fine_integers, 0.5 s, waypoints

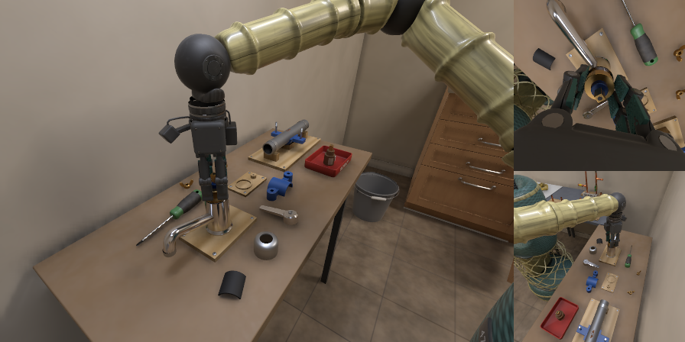R 666 -1 910, 0 0 -100, 67 -74 0, 45. Camera 351 297 1199, 49 -70 -52, -82 -58 0
66603,-142,91006,29275,11292,27,4462

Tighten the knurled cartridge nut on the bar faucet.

66624,-161,90897,30910,-5334,180,3498
